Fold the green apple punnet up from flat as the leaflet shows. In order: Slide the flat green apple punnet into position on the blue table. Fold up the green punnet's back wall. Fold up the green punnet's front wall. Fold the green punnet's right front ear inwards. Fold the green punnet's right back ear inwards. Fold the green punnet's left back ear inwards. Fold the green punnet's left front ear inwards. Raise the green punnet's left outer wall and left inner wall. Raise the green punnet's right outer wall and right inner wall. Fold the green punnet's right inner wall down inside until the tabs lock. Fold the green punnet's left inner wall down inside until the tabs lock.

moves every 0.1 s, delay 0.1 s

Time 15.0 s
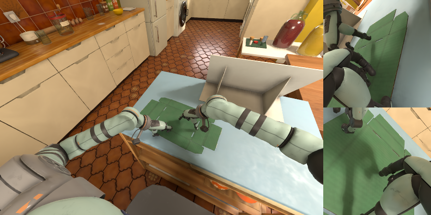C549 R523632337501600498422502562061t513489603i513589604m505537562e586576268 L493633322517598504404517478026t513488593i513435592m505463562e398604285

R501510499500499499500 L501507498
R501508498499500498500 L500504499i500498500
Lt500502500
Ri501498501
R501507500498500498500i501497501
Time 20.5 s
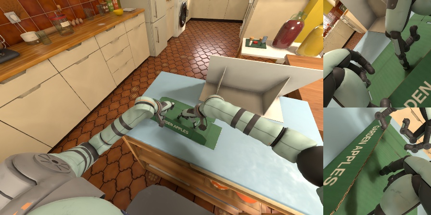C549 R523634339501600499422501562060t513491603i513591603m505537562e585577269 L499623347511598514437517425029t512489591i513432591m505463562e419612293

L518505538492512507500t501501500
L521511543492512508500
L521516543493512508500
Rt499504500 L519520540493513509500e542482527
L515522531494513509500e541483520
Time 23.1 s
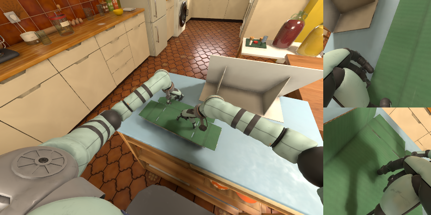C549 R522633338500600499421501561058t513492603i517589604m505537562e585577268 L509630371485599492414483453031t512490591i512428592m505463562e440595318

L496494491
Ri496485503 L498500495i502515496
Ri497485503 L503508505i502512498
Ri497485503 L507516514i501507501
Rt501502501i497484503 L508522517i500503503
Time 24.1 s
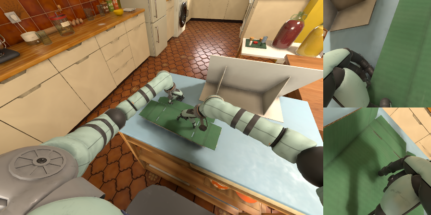C549 R522633338500600499420501560058t511492603i514588604m505537562e585578269 L512635375485599492413483454026t513490591i514439591m505463562e446595319

Rt503502500i496485502 L496495495i499496500
Rt503502501i495485503 L497491497i500498500
L496485495
Rt503502501 L495482491
L492483487
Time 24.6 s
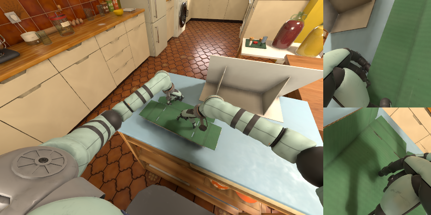C549 R522633338500600499420501560057t512492603i513588604m505537562e585578269 L509630370485599492413483454030t513490591i513431592m505463562e439596319

Ri497486502 L490487483
Rt503502500 L488491481
L487496480e483506492
Ri500487503 L488501481i500503499e486508491
Ri502487503 L490504484
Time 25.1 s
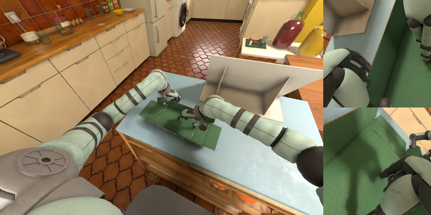C549 R522633338501600499420501560057t514493603i509587604m505537562e585578269 L503625361485599493413483454031t513490591i513429592m505463562e430598315

L493506489i500504499
Ri503487503 L496500494
Ri503487503 L499485500
Ri503487503 L501478503i500504500
Rt501502500i504487503 L502486503
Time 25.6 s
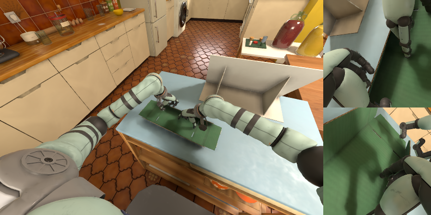C549 R522633338501600499420501561057t514493603i510587604m505537562e585577269 L500623357485599492413483454029t513490591i513432591m505463562e427596315

Li500499500
Rt500502500i504487503 L500499501
Ri504486503
Ri504486503
Ri504486503
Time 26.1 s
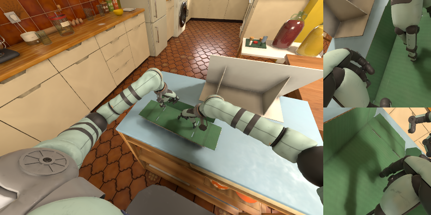C549 R522633339501600499421501561057t515493603i511588604m505537562e585577269 L501620357485599492413483454029t513490591i513432591m505463562e427595316

Rt499502500i505486503 L500500501
hold
L499500501
Rt498502501i505486504
hold
Rt497502500
hold
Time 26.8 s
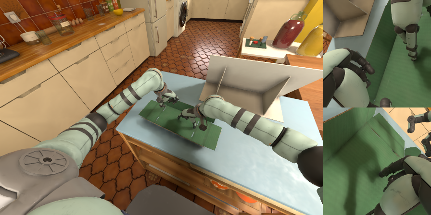C549 R522633339501600499421501562056t515493603i512587604m505537562e585577269 L500621357485599492413483454029t513490591i513432591m505463562e427596316

Ri505487503
L498498505499497501500t501505504i499495505
Ri505486503 L494494513498492504500t501509509i500489511
Rt497501500 L491491519497488505500t500512512i500485513
L489491522496486506500t500515509i501485507
L489491523495486506500t501512504
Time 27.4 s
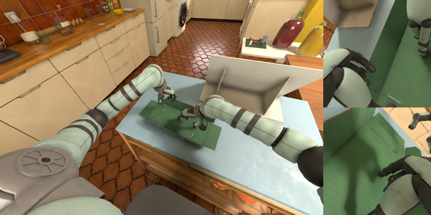C549 R522633339501600500421501562056t514494603i512588604m505537562e585577269 L498618362482597487419478445044t513498599i512420602m505463562e428592319

Ri506486503 L489490524495486506500t500508501
Rt497502500 L490490523495486505500
L491492520496488504500
L493500515497491503500
R500512496 L497513507499496502500
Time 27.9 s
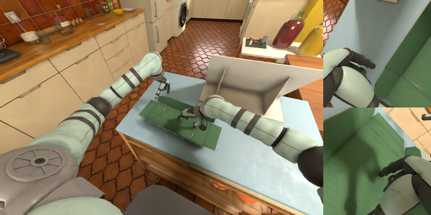C549 R522633339501600500422501562056t514494603i513588604m505537562e585577269 L492614374477593472439464430060t513510603i513411604m505463562e433583325

L498521501
Rt497501500 L495520498
L491514493e492512492
L484506484e482511490
L484499476
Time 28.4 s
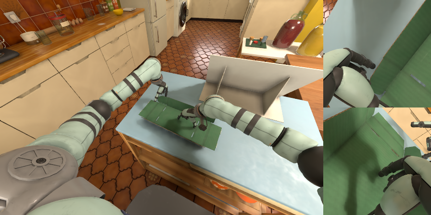C549 R522633338501600500422501562056t513494603i513587604m505537562e585577269 L489622374477593471442462428060t513510603i513411604m505463562e432587323

L491494471
L502493470
L513494472
Rt499501500i505487503 L520495478
L523497487
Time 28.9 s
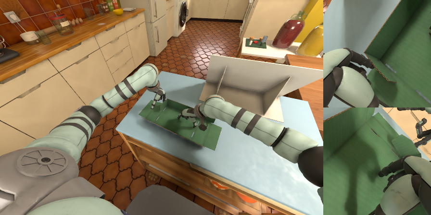C549 R522633339501600500422501562056t512494603i513587604m505537562e585577269 L489620358477593471442463428061t513510603i513411603m505463562e423588319

L520499495
L514500499
Rt500501500 L505498500
L491496501
L481494504e488499496
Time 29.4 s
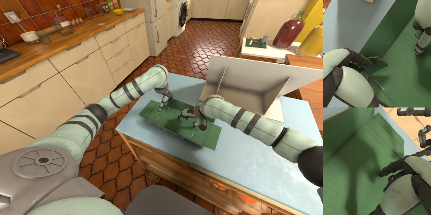C549 R522633339501600500422501562056t512494602i513588604m505537562e585577269 L496620356476593471442462428060t513510603i513411604m505463562e428588321

L477492509
L479489513
L485485514
Rt501501500 L488484507
L486491489499500501500
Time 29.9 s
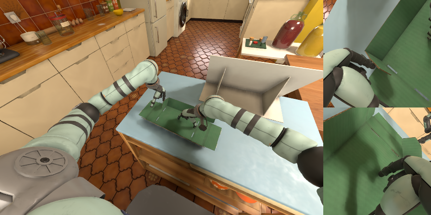C549 R522634339501600500422501562056t512494602i513588604m505537562e585578269 L486615361477593471442463428060t513510603i513411604m505463562e422585321

L482497474498500502500
Ri504486503 L478499466497500502500e472496488
L475499462497500502500e470495486
L475499461497500502500e469491485
Rt502501501 L476500462496499502500e470489484
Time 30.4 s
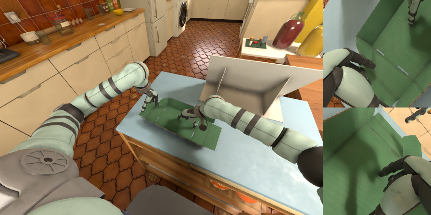C549 R522633339501600500421501562056t513494602i513588604m505537562e585577269 L476612347474591469443459429060t513510603i513411604m505463562e408581316

L476500463496499503500e472488483
L479499467497500503500e476488485
Rt502501500 L484499474497500502500e482490488
L490505483
Rt503500500 L496516493
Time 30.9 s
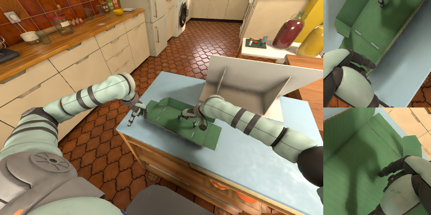C549 R522633339501600500421501562056t513494603i513587604m505537562e585577269 L464612329471589464445454430060t513510603i513411604m505463562e394575307

L499522500
L500520505
L502514511
Rt503500500 L506505520e513511507
L513498525e520508514
